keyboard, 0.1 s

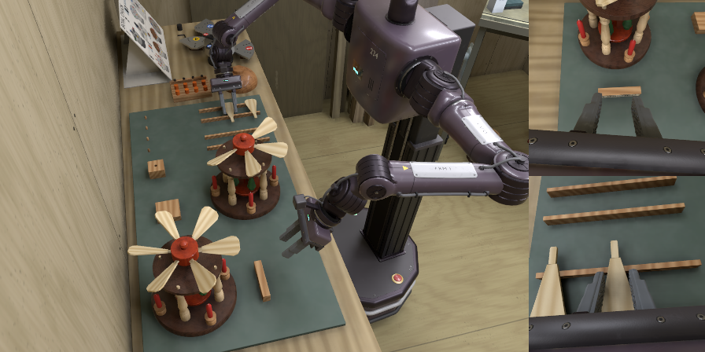R -129 1091 1376, 15 77 -62, -97 0 -23, 30. L 52 930 661, -61 79 -6, -9 0 100, 37. Base. Camera 1127, 0 72 69, 100 0 0

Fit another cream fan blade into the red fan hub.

R> r5 s1 x30
